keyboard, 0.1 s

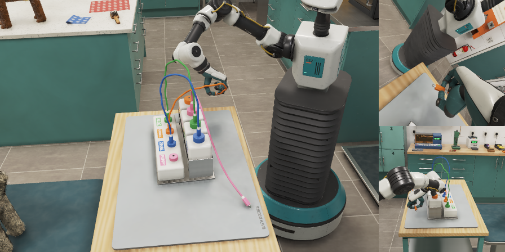R 92 779 1352, 4 97 -22, 95 3 30, 1, tips 18 35 106, 19 58 107, 7 44 63, -10 42 56, -22 42 51. Base. Camera 1741, -2 57 82, 100 3 0

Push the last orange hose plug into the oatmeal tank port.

> a7 r11 s4 k4 e1 l1 x1
